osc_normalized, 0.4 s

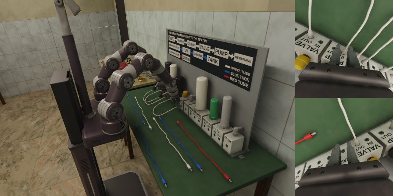R 548 9 89, 33 11 -94, 22 96 19, 22. L 546 182 89, 33 -12 -94, -22 96 -19, 23. Base. Camera 4 -1020 759, 26 85 -46, 94 -34 -9

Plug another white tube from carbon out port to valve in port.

[-0.246, -0.537, 0.075, -0.056, 0.022, -0.429, 0.54, -0.247, -0.179, 0.079, 0.071, 0.031, 0.424, 0.52, 0.002, 0.000, 0.000]
